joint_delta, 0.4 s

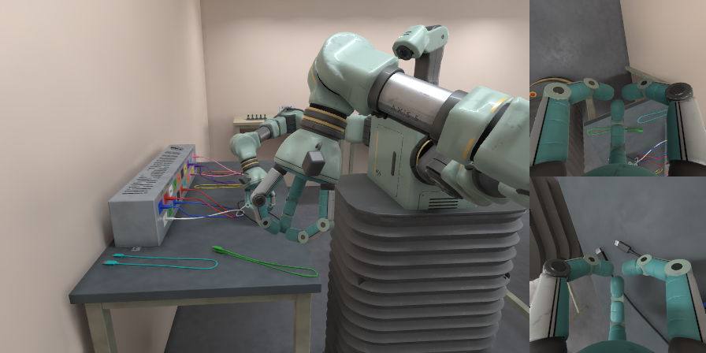R joints 92 49 -102 104 -83 86 -106, 411 -169 54, -33 43 -84, 51 -67 -54, 12, tips 0 -14 133, 12 7 133, -12 7 133. L joints 132 73 -101 120 -129 125 21, 420 410 269, 36 13 -93, 87 32 38, 12, tips 0 14 132, 12 -7 132, -12 -7 133. Torso joints 277. Base. Camera 459 829 487, -4 -95 -30, -100 4 -2

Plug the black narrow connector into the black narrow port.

R488485491490490502470501t500500500i500500500m500500500 L500500500500500500500501t500500500i500500500m500500501
